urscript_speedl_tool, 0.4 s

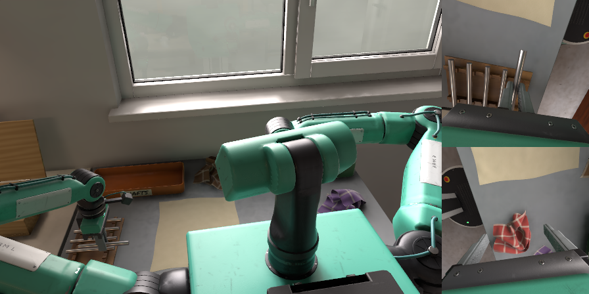R 131 677 811, 0 100 -1, -8 1 100, 110. L -365 756 734, -1 100 1, 7 1 -100, 11. Base. Camera 829, -2 52 85, 100 4 0

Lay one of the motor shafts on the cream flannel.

speedl(in_tool([0.000, 0.001, 0.000, 0.00, 0.00, 0.00]), a=5) # right
rq_move(0) # right
speedl(in_tool([0.192, -0.067, -0.002, 0.00, 0.00, 0.00]), a=5) # left
rq_move(255) # left
set_base([0.000, 0.000, 0.000])
